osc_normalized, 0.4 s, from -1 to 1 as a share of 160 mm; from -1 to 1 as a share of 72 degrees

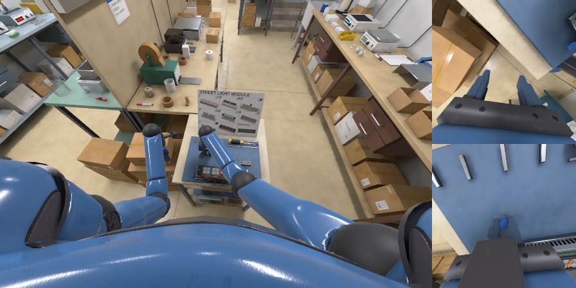R 527 98 45, 0 0 -100, -1 -100 0, 20. L 469 335 97, 0 0 -100, -84 -54 0, 60. Base. Camera 100 7 845, 53 5 -84, 9 -100 0

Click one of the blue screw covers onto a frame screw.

[-0.203, -0.378, 0.294, 0.001, -0.003, -0.073, 0.80, 0.000, 0.000, 0.000, 0.000, 0.000, 0.000, -0.27, 0.000, 0.000, 0.000]
